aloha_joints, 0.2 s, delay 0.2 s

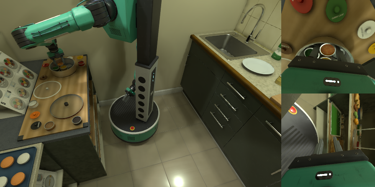R joints -4 5 -93 40 -139 -28 68, 51 96 519, 22 81 -55, 29 48 83, 34. L joints 72 40 -105 88 76 -64 34, 585 242 867, 0 0 -100, -33 -95 0, 53. Torso joints 786. Base. Camera -505 918 1613, 30 -64 -71, -90 -44 2
[1.265, 0.699, -1.838, 1.539, 1.325, -1.113, 0.598, 0.48, -0.071, 0.092, -1.626, 0.699, -2.431, -0.481, 1.181, 0.31, 0.786, 0.000, 0.000, 0.000]

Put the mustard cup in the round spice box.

[1.262, 0.699, -1.841, 1.544, 1.308, -1.105, 0.606, 0.62, -0.073, 0.093, -1.624, 0.702, -2.430, -0.479, 1.177, 0.31, 0.786, 0.000, 0.000, 0.000]
